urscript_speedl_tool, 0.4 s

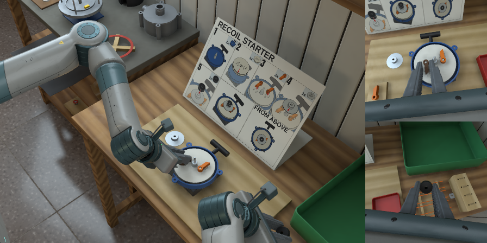R 227 905 431, 60 77 22, 34 0 -94, 29. L 4 988 703, 48 76 43, 67 0 -75, 17. Base. Camera 1089, 0 76 65, 100 0 0

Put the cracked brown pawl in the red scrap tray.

speedl(in_tool([0.001, 0.000, -0.001, 0.00, 0.00, 0.00]), a=5) # right
rq_move(213) # right
speedl(in_tool([-0.013, 0.000, 0.027, -0.01, 0.00, 0.02]), a=5) # left
rq_move(221) # left
set_base([0.000, 0.000, 0.000])
